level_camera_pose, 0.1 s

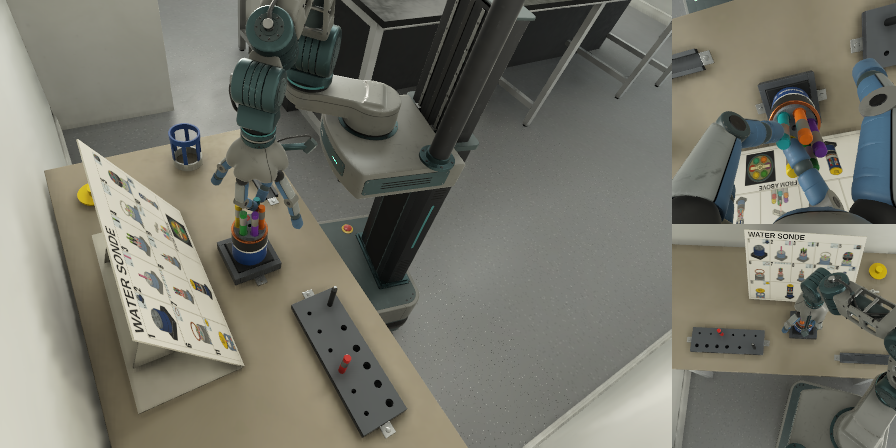R -57 640 581, 0 100 0, -47 0 -88, 6, tips 0 -14 156, 97 0 156, 0 12 156, -98 0 156. Camera 819, 13 76 64, 99 -16 0
R486660395500600500453500412006t500500500i500500500m500500500r500500500

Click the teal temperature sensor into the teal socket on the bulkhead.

R486661395500600501453501412000t500512493m500483489
